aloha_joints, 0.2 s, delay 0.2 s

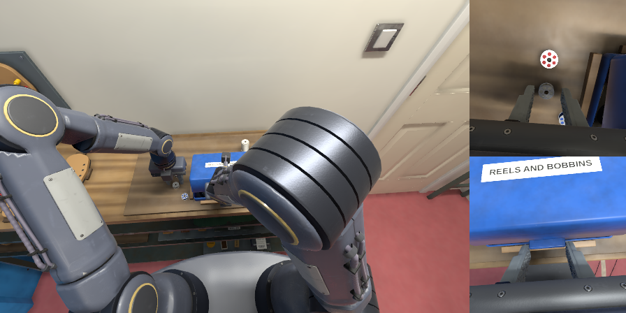R joints -73 45 -35 126 -21 14 63, 360 4 88, 37 1 -93, 1 -100 0, 49. L joints 0 39 3 108 -36 39 32, 447 189 42, 1 0 -100, 0 -100 0, 37. Torso joints 551. Base. Head -4 53. Camera 46 -4 716, 59 -4 -80, -7 -100 0
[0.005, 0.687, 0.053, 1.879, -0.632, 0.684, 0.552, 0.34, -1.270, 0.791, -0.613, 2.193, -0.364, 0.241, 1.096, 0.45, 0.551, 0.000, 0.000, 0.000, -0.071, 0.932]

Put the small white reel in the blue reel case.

[-0.005, 0.791, 0.095, 1.585, -0.595, 0.819, 0.442, 0.48, -1.278, 0.797, -0.618, 2.190, -0.364, 0.246, 1.101, 0.36, 0.551, 0.000, 0.000, 0.000, -0.068, 0.930]
